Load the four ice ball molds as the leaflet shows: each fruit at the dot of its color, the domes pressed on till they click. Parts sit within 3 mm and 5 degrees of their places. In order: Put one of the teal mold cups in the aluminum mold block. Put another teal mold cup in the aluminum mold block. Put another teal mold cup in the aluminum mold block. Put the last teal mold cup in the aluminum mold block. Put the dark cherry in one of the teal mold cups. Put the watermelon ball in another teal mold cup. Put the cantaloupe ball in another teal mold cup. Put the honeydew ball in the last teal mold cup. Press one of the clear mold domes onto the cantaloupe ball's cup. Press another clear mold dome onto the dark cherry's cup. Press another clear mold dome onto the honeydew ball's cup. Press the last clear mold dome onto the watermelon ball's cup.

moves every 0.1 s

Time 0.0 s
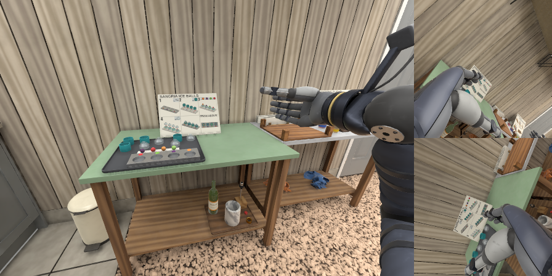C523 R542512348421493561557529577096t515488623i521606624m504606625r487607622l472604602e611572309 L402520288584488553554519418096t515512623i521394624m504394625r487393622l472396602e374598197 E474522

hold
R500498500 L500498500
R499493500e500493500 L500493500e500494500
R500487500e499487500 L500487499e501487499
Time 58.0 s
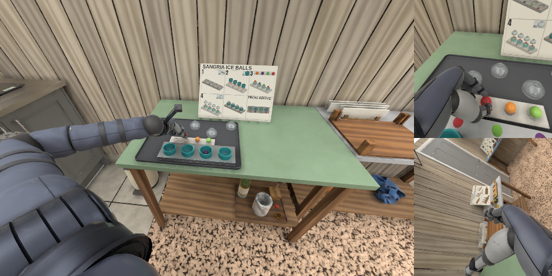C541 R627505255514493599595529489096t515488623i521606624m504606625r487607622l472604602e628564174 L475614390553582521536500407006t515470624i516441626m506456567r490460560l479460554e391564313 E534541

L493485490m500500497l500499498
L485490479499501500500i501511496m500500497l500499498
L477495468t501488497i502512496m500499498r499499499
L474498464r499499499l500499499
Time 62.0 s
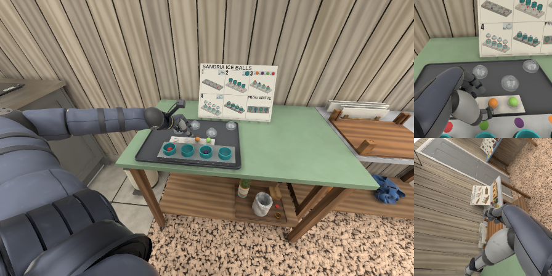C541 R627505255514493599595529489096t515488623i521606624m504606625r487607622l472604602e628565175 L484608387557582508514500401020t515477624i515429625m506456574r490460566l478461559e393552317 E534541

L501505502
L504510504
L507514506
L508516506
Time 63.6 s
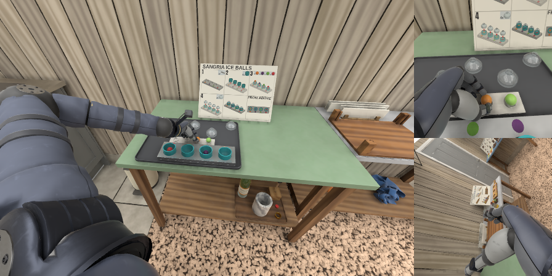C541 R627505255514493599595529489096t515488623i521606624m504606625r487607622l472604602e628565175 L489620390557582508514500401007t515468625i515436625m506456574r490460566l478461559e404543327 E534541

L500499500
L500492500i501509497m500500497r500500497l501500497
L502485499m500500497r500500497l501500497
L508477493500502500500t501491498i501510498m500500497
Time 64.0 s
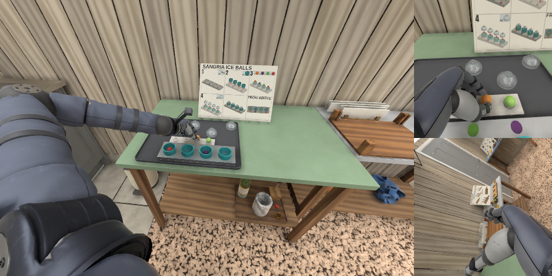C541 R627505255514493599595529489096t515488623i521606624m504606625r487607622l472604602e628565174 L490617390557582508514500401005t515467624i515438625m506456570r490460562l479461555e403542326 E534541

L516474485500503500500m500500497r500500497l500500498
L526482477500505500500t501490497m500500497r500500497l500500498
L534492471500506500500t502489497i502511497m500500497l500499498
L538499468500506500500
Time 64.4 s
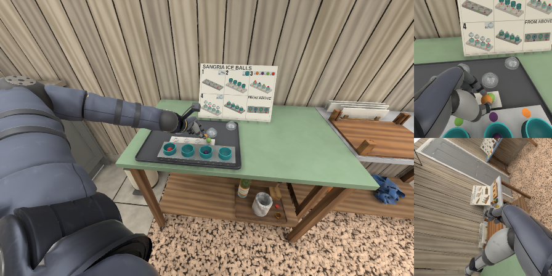C541 R627505255514493599595529489096t515488623i521606624m504606625r487607622l472604602e628565175 L500609381557582504507500400005t515467624i515438625m507456566r491460558l479461553e406538327 E534541

L538500468500507500500m500500497r499499498l500499499
L535500469499507500500
L531500472499506499500
L524500479500504499500t501489497m500499499r500498499l500499499
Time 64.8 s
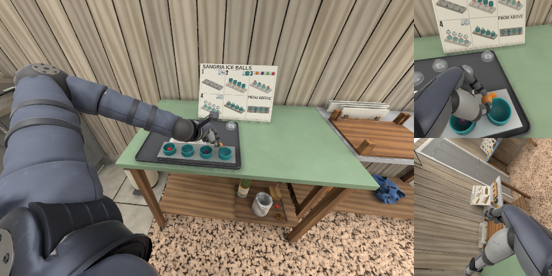C541 R627505255514493599595529489096t515488623i521606624m504606625r487607622l472604602e628565175 L514609368557582499498500400005t516467624i516438625m507456563r490460557l479460552e416534333 E534541

L515500486500503500500
L507499494
hold
L500500500
hold
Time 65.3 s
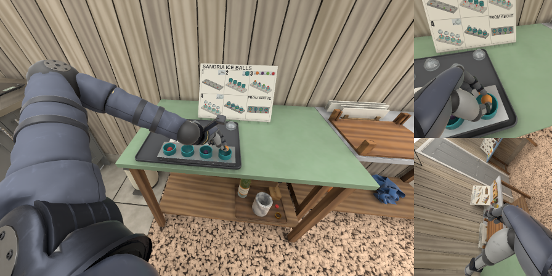C541 R627505255514493599595529489096t515488623i521606624m504606625r487607622l472604602e628565175 L520609363557582497495500400006t516467624i516438625m507455563r490458556l478459551e420533335 E534541

L500501500
L500505500
L499509500
L499510500
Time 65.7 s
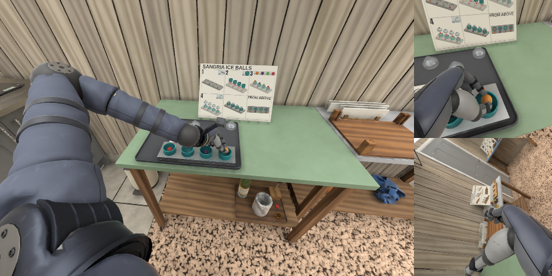C541 R627505255514493599595529489096t515488623i521606624m504606625r487607622l472604602e628565175 L519611363557582497495500400006t516467624i516438625m507455563r490458556l478459551e420534335 E534541

L500509500t501492498i501508498r500499500
L500505500t500497499i500503499
L500503500t500501500i500499500r500501500
L500501500t500502500i500498500r500501500
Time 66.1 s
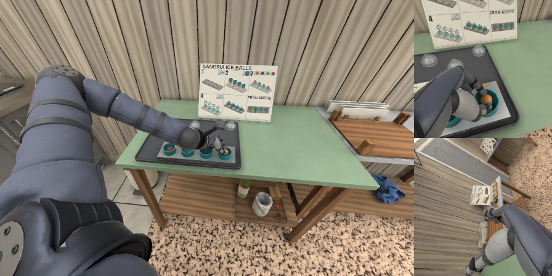C541 R627505255514493599595529489096t515488623i521606624m504606625r487607622l472604602e628565175 L519614363557582497495500400008t515468624i515436626m507455563r490458556l478459551e421536336 E534541

Lt500502500i500498500
hold
hold
hold
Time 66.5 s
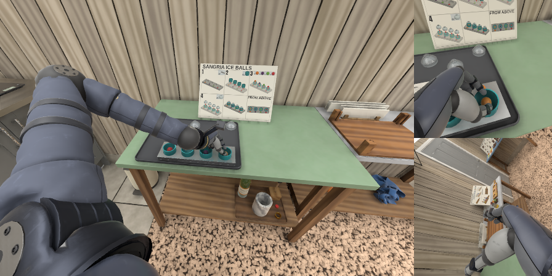C541 R627505255514493599595529489096t515488623i521606624m504606625r487607622l472604602e628565175 L519614363557582497495500400010t515470624i516435626m507455563r490458556l478459551e421536336 E534541

L499493501
L496487503500499500500t500504500i500496500m500500501
L487487511500496500500t500507500i500494500m500501505r500502503l501502502
L478490521500494500500t500507500m500502507r500501506l500502505e483497489
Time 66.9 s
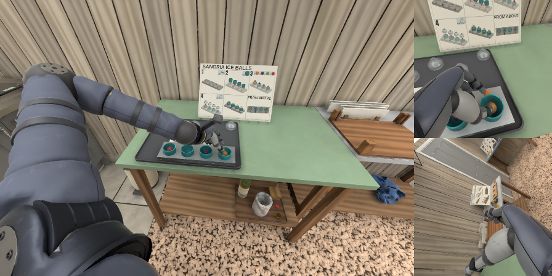C541 R627505255514493599595529489096t515488623i521606624m504606625r487607622l472604602e628565175 L516609367557582499499500400016t515475624i516431626m507456566r490460558l479460552e418534334 E534541

L471495528500492500500m500502508r500501505e480502488
L468499531500491500500m500500506r500500503e478507488
L468501530500491500500r500500502l500499503e481507489
L471501527501492500500m499499502r500500502
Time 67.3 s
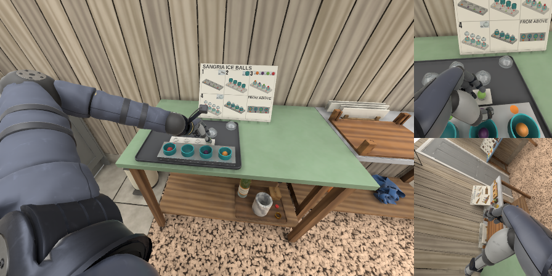C541 R627505255514493599595529489096t515488623i521606624m504606625r487607622l472604602e628565174 L502609380557582506511500401020t515477624i516429626m507456573r490460563l478460557e409536329 E534541

L479500520501494500500r500500502l500500503
L487500513500496500500r500500502
L493500507m500500501r500500502
L498500502500499500500l501500501
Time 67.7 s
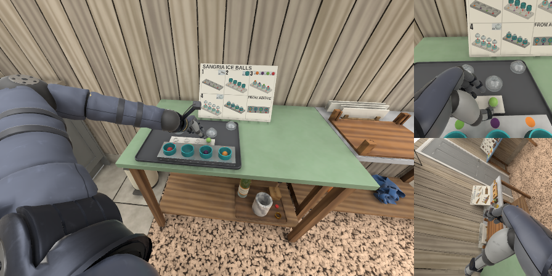C541 R627505255514493599595529489096t515488623i521606624m504606625r487607622l472604602e628565175 L497609385557582509516500401020t515478624i516429626m506456574r490460565l478461559e406538327 E534541

hold
hold
L502504502
L505509505
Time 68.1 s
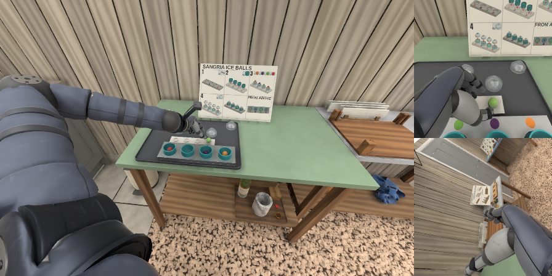C541 R627505255514493599595529489096t515488623i521606624m504606625r487607622l472604602e628565175 L498610386557582510517500401020t515478624i516429626m506456574r490460566l479461560e407538328 E534541

L507514507
L509516507
L508515505
L507512503t500496500i500505500
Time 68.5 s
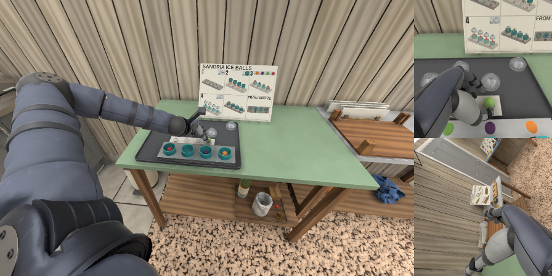C541 R627505255514493599595529489096t515488623i521606624m504606625r487607622l472604602e628565174 L501616388557582510517500401020t515477624i516429626m506456574r490460566l479461560e413538332 E534541

L506510502t500495500
L505510500i500506500
L503506500t500496500i500506500
Lt500496500i500506500
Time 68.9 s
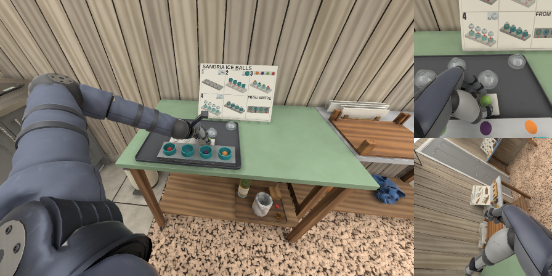C541 R627505255514493599595529489096t515488623i521606624m504606625r487607622l472604602e628565174 L503620389557582510517500401010t515472624i516436626m506456574r490460566l479461560e416539334 E534541

Lt500496500i500506500
Lt499496500i500506500
Lt500499500i500504499
Lt500494498i501507497m500500498r500500498l500500498
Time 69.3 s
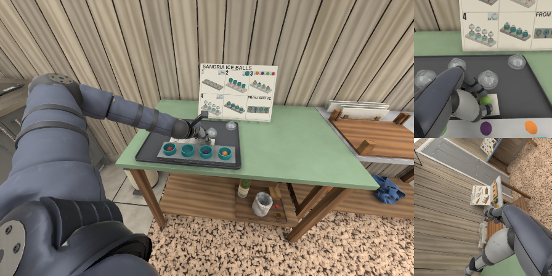C541 R627505255514493599595529489096t515488623i521606624m504606625r487607622l472604602e628565175 L503619389557582510517500401008t515471625i516440626m506456574r490460566l479461560e416539334 E534541

Lm500500497r500500497
Lt501490498i501508498l500500497
L500499500m500500497r500500497
L500492500m500500497r500500497l501500498
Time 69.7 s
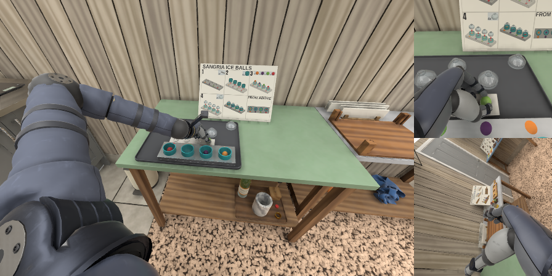C541 R627505255514493599595529489096t515488623i521606624m504606625r487607622l472604602e628565175 L503619389557582510517500401006t515469625i515440626m506456571r490460562l479460556e416539334 E534541

L498484499i502509498m500500497l501499498
L491476492i502509497m500500497r500500497l500499498
L482472484t501491497m500500497l500500498
L474481477t501490497i501510497m500500497r500499498l500500498
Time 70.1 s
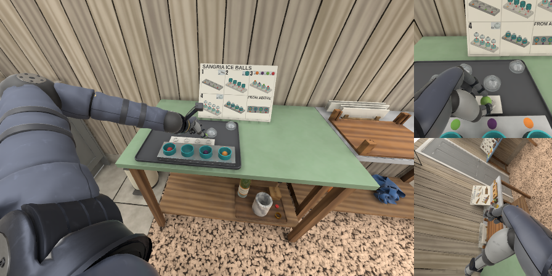C541 R627505255514493599595529489096t515488623i521606624m504606625r487607622l472604602e628565175 L497609384557582510517501401006t515469624i516441626m506456567r491460559l479460554e408538329 E534541

L469493472t501488496i501511496m500500497r499499498l500499498
L471500472t501487497i501512496m500500497l500499498
L477501475r499499498e467582457
L479502477i502512496m500499498l500499499e480575457
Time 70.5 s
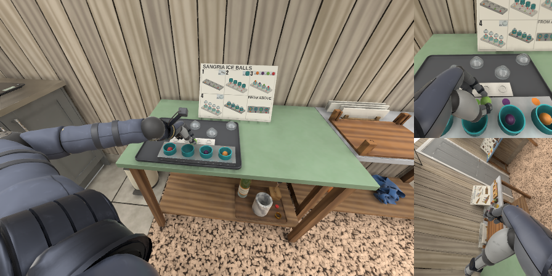C541 R627505255513493599595529489096t515488623i521606624m504606625r487607622l472604602e628565175 L486608373557581510517500401006t515469625i516441626m506456564r490459557l478459552e390563312 E534541

L480501481t501487496r500499499
L484501485
L491500492
L496500498
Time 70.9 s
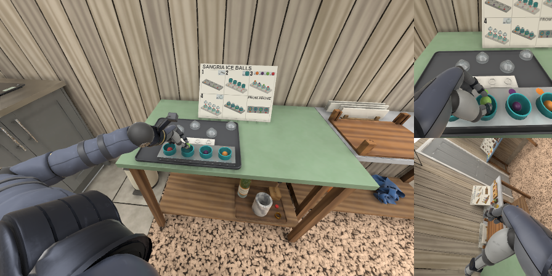C541 R627505255514493599595529489096t515488623i521606624m504606625r487607622l472604602e628565175 L480608368557582510517500401006t515469624i516441626m506455563r490458556l478458551e386579299 E534541

hold
hold
L500505500
L500510500
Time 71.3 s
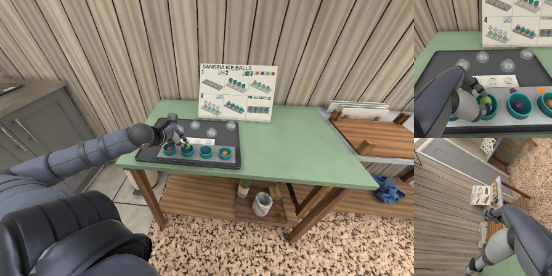C541 R627505255514493599595529489096t515488623i521606624m504606625r487607622l472604602e628565175 L480610368557582510517500401006t515469624i516441626m506455563r490458556l478458551e386579299 E534541

L500511500
L500509500t501491497i501509497r500499500
L500507500t500497499i500503499
Lt500501500i500499500r500501500
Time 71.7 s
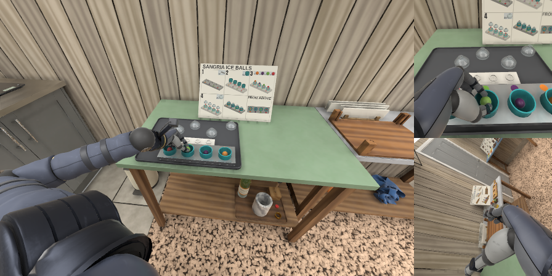C541 R627505255514493599595529489096t515488623i521606624m504606625r487607622l472604602e628565174 L480614368557582510517500401007t515470624i515440626m506455563r490457556l478458551e386581298 E534541

Lt500502500i500498500r500501500
L500500500t500503500i500497500
Lt500503500i500497500
Lt500501500i499496500m500500502r500500502l500501501
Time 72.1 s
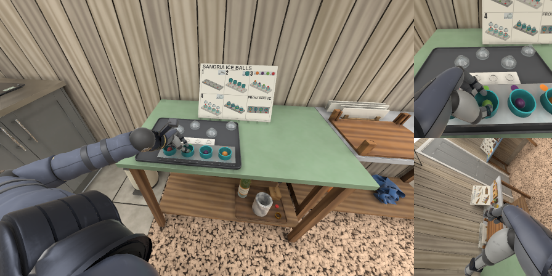C541 R627505255514493599595529489096t515488623i521606624m504606625r487607622l472604602e628565174 L480614368557582510517500401012t515473624i516437626m506455563r490458556l478458551e386581298 E534541

hold
Ll500500501
Li500499500m500501501l500500501
Lm500501501
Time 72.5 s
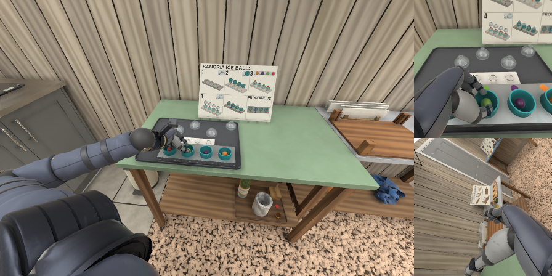C541 R627505255514493599595529489096t515488623i521606624m504606625r487607622l472604602e628565174 L480614368557582510517500401012t515472624i515435626m506455565r490458558l478459553e386581298 E534541

Li500499500
hold
Ll501500500
hold
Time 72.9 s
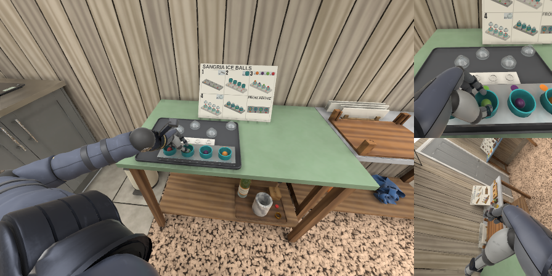C541 R627505255514493599595529489096t515488623i521606624m504606625r487607622l472604602e628565174 L480614368557582510517500401012t515472624i515435626m506456565r490458558l478459553e386581298 E534541

Li500499500
hold
hold
hold
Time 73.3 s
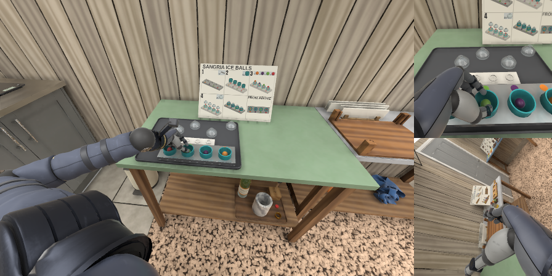C541 R627505255514493599595529489096t515488623i521606624m504606625r487607622l472604602e628565174 L480614368557582510517500401012t515472624i515435625m506456565r490458558l478459553e386581298 E534541

L501494501i499498500
L502487503t500504500i499495500m500500502r500500502l500500502
L507484512500501499500t500503500i500497500m500501505r500502503l500501504
L513485522500503498500t500502500i500499500r500502504l500501503e506471527
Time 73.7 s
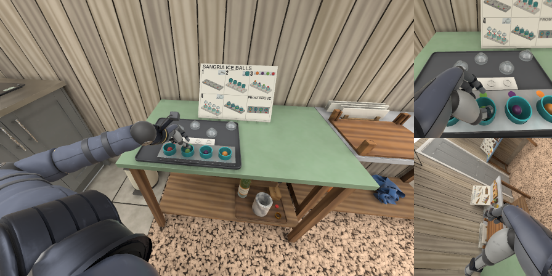C541 R627505255514493599595529489096t515488623i521606624m504606625r487607622l472604602e628565175 L482609370558581509516500401016t515475624i515431626m506456567r490459560l478459555e387578302 E534541

L517491530500504497500m500499504r500502503e509455534
L518497533501503497500m500499503r500500502l500500502e514438537
L518499536501503497500m500500502r500500502
L520500537500503497500m500500502r500500502
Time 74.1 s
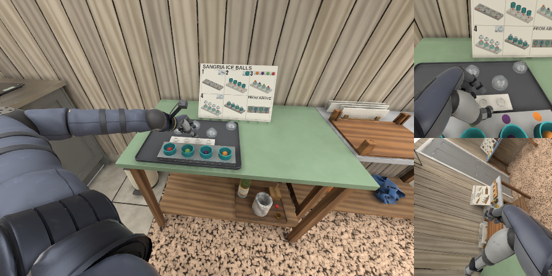C541 R627505255514493599595529489096t515488623i521606624m504606625r487607622l472604602e628565174 L490607386562578506510500401016t515475624i515431626m507456572r490461564l478460558e394551318 E534541

L521500536500504497500m500500502r500500502
L521501534500504497500r500499502l501501502
L517501529501503497500
L512501520l500501501
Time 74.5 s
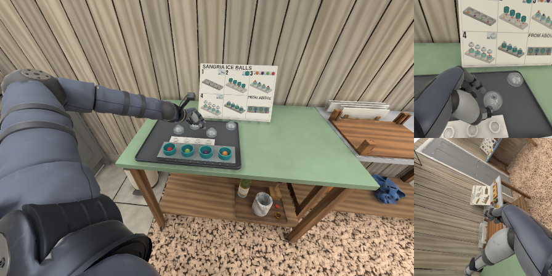C541 R627505255514493599595529489096t515488623i521606624m504606625r487607622l472604602e628565174 L499607399565576503505500400016t515475624i515431626m507456574r490460566l479461560e410536329 E534541

L506500511500501499500
L503499504
Ll501500500
hold
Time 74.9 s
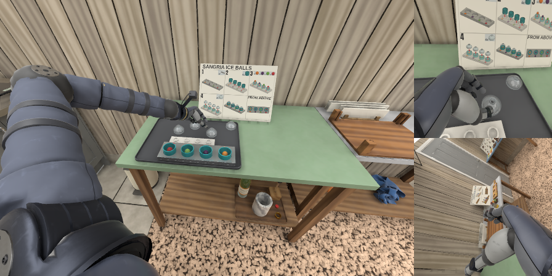C541 R627505255514493599595529489096t515488623i521606624m504606625r487607622l472604602e628565174 L500606402565576503504500400016t515475624i515431626m507456574r490460566l479461560e413535332 E534541

L499501500
hold
hold
L499500500
hold
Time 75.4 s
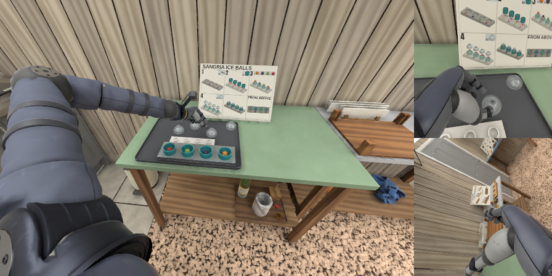C541 R627505255514493599595529489096t515488623i521606624m504606625r487607622l472604602e628565174 L500607402565576503504500400016t515475624i515431626m507456574r490460566l479461560e413535332 E534541

hold
hold
L503504502
L506509504
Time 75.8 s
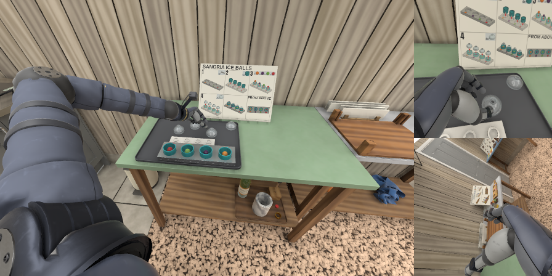C541 R627505255514493599595529489096t515488623i521606624m504606625r487607622l472604602e628565174 L501608402565576503504500400016t515475624i515431626m507456574r490460566l479461560e414535332 E534541

L509513506500500499500
L510515506500499499500
L509514504
L508512502t500496500i500505500
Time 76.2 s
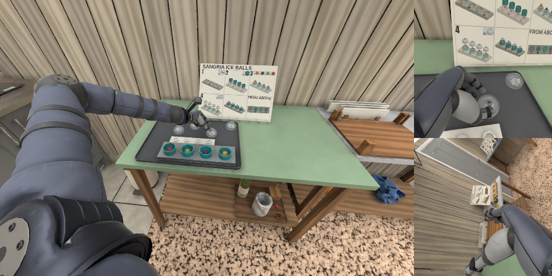C541 R627505255514493599595529489096t515488623i521606624m504606625r487607622l472604602e628565174 L505614404566575503505500400016t515475624i515431626m507456574r490460566l479461560e417540335 E534541

L507510501t500495500i500506500e507506505
L506508501t500495500i500506500e507502504
L504504500t500495500i501506500e504500502
Lt500496500i501506500e501502501
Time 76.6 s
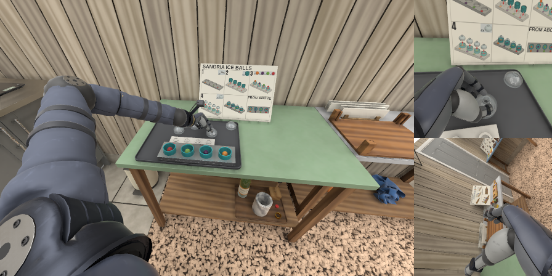C541 R627505255514493599595529489096t515488623i521606624m504606625r487607622l472604602e628565174 L507616405566575503505500400009t515471625i515437626m507456574r490460566l479461560e420542337 E534541

Lt500495500i501507500
L500502500t500494499i501508499
Lt500498499i501510499
Lt500496499i501509498
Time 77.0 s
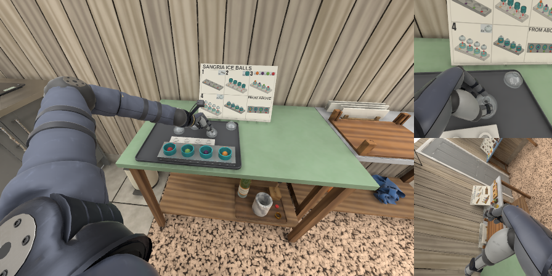C541 R627505255514493599595529489096t515488623i521606624m504606625r487607622l472604602e628565175 L507616405566575503505500400007t515470625i516440627m507456574r490460566l479461560e420542337 E534541

Lt500491498i501511497m500500499r500500499l500500499
Lt501486497i502513495m500500497r500500497l500500497
Lt501483495i502515494
Lt501484495m500500497r500500497l501500497
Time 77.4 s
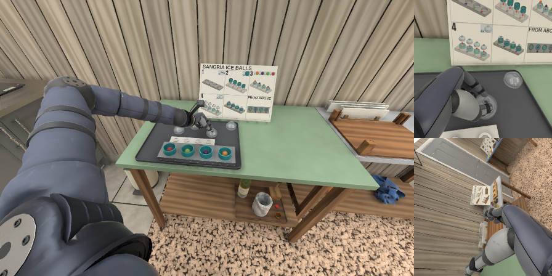C541 R627505255514493599595529489096t515488623i521606624m504606625r487607622l472604602e628565175 L507616405566575503505500400006t515469625i515441627m507456571r490460563l479461557e420542337 E534541

L500501499i503516495m500500497r500500497l501499498
L499494500t501485496m500500497r500500497l501499498
L500485499500500500500m500500497r500500497l500500498
L503471492500501500500t501489497i501513496m500500497r500500497l500500498
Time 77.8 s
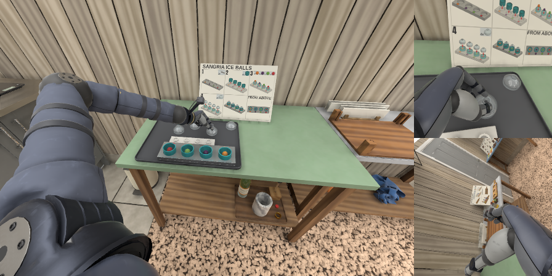C541 R627505255514493599595529489096t515488623i521606624m504606625r487607622l472604602e628565174 L507612404566575503505500400005t515469625i517441627m507456567r490460560l479460554e420540336 E534541

L505464482t501492498i501510497m500500497l500500498e496471490
L510474468500502500500t501491498i501510497r499499499l500499499e490482489
L515489455500503500500t501490497i501511496
L516498450500504500500t501488497i501512496r500498499l500499499
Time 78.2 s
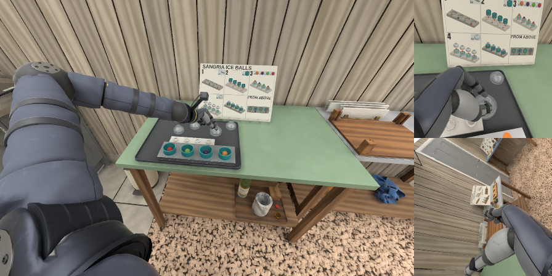C541 R627505255514493599595529489096t515488623i521606624m504606625r487607622l472604602e628564174 L511603391566575502502500400006t515469625i516441627m507456565r490459559l479459553e415533333 E534541

L516500450500504500500t502486497i502513496m500499499
L516501451500504500500t502485496i503514495m500499498r500499498
L515500455500503500500t501489497i502511496r499499498
L511500466499502500500t501492498i501510497m500501500r499500500
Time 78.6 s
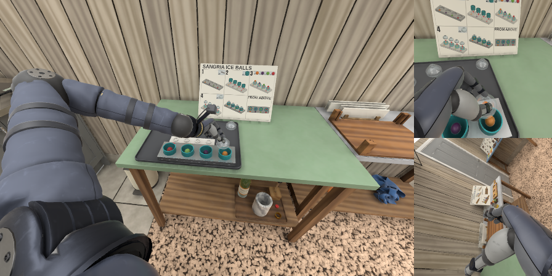C541 R627505255514493599595529489096t515488623i521606624m504606625r487607622l472604602e628564174 L518603368566575499497501400006t515469625i516441627m507455563r490458557l478459552e412536332 E534541

L507500477499502500500m500501502r500500501l500500501
L504500489t501491498m500501503r500500502
hold
L500500500
hold
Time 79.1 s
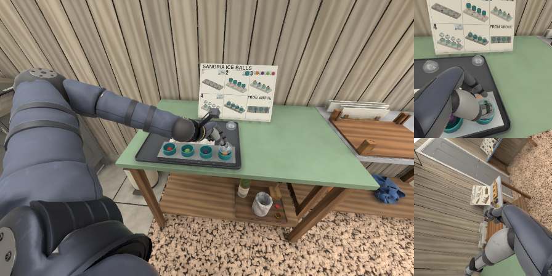C541 R627505255514493599595529489096t515488623i521606624m504606625r487607622l472604602e628564174 L519603364566575497496500400006t515469625i516441627m507456566r490458559l478459553e413536332 E534541

L500501500l501501501
L500503499
L500506499
L500507499
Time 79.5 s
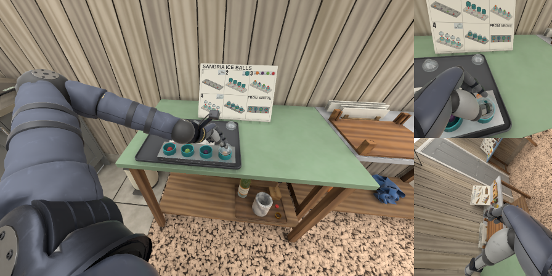C541 R627505255514493599595529489096t515488623i521606624m504606625r487607622l472604602e628564174 L520605363566575497496500400006t515469625i516441627m507456566r490458559l479460554e413537332 E534541

L500508500
L500509500
L500511500
L499516499t500490497
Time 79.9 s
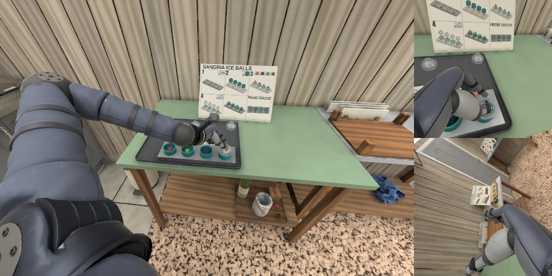C541 R627505255514493599595529489096t515488623i521606624m504606625r487607622l472604602e628565175 L520606364567575498495501400006t517469625i516441627m507456566r490458559l479460554e414539334 E534541

L499519500t499489497i501512496m500500499l500500499
L500519500t499487497i502513496m500499498r500500499l500499499
L500518499t499486496i502514495r500499498l500499498
L500512499t499484496i502515495m500499498r500499498
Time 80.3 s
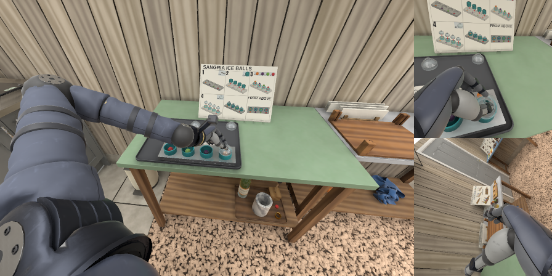C541 R627505255514492599595529489096t515488623i521606624m504606625r487607622l472604602e628565175 L520607365567574499495502400006t518470625i517442627m507455565r490457558l478459552e414540334 E534541

L501504499t498484495i501516494r500499498
L501498499
L501493499m500500499
L500492499
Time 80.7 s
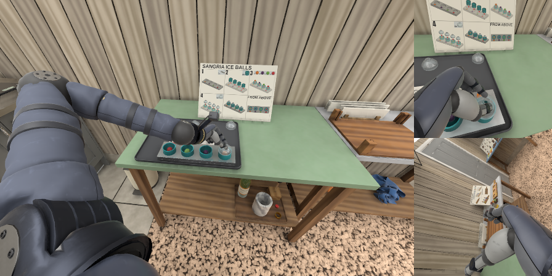C541 R627505255514493599595529489096t515488623i521606624m504606625r487607622l472604602e628564174 L519605363566575497496500400006t515469625i516442626m507455563r490457556l478459551e413538332 E534541

Lt502488497i502512496l500500499
Lt502491498i502509497m500500501l501500500
Lm500501502r500501501l501500501
L500501500m500501503r500501502l501501502
